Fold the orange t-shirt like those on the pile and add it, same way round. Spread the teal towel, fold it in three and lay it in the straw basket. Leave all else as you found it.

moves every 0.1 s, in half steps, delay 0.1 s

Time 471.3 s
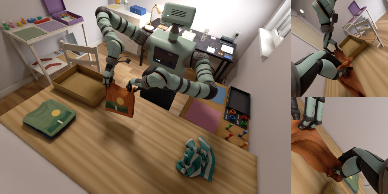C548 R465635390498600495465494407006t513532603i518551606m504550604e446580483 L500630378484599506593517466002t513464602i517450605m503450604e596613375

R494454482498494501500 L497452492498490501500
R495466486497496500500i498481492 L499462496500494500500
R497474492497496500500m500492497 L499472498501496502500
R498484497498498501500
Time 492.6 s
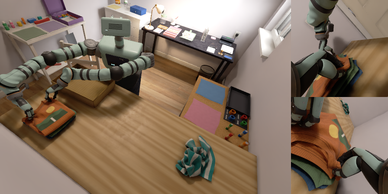C548 R358681356488596476585498448014t512526605i517555606m504551605e357646447 L373682391478594474560534572007t512469604i518450605m504448605e472641422

R494508505t500496500m500508500 L505498504502498499500t500508501i500496501m500498501
R496506505t501496500i501502499m500509499 L505498504503498498500t500513500i500494500m500494500
R496506505t501497501i501502500m500508500 L505498506t500509501i500498500
R495506506t501497500i501502500m500507500 L505498506503500498500i500495500m500492500
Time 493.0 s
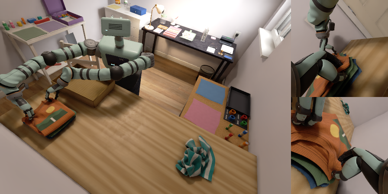C548 R357681357488596476585498448028t512520604i517560604m503562605e357646448 L374682392480595475559532574025t513480604i518443605m504442605e472641421

R495504506t500495500i501504500m500506500 L506498505503498498500t500501500i500497500
R496506505i501503501 L505498506t500501500i500495500m500493500
R496506505t500495500i501504501m500504500 L506498508503500498500
R498504507m500499500 L507496509505500496500
